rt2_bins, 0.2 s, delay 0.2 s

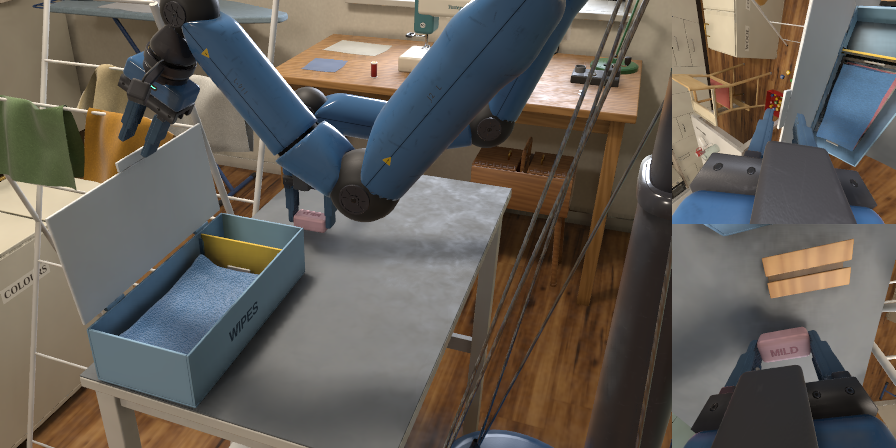R 503 -85 39, 0 0 -100, 100 1 0, 67. L 629 233 304, 50 1 -87, -87 -1 -50, 30. Base. Camera -4 1001 679, 34 -81 -48, -92 -38 -1

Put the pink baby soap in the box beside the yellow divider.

0 129 136 155 128 128 128 88 128 128 128 128 128 128 173 128 128 128
